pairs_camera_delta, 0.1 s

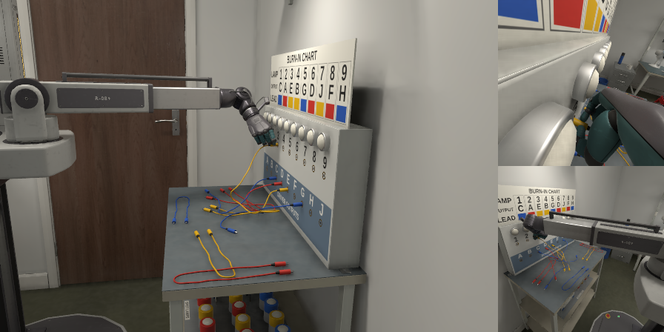R 93 -72 1368, 43 85 31, 22 23 -95, 0, tips 17 37 104, 19 58 103, 7 32 70, -8 28 64, -17 31 56. Base. Camera 469, 2 -97 -23

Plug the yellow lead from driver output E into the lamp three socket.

position x=+0 y=+1 z=+0 rotation rx=+0.0 ry=+0.0 rz=+0.1 grip=+1 thumb thumb_x=+0 thumb_y=-6 thumb_z=+0 index index_x=-1 index_y=+5 index_z=+1 middle middle_x=+0 middle_y=+1 middle_z=+0 ring ring_x=+0 ring_y=+0 ring_z=+1 little little_x=+1 little_y=+0 little_z=+1 | base forward=+0 left=+0 turn_left=+0.0
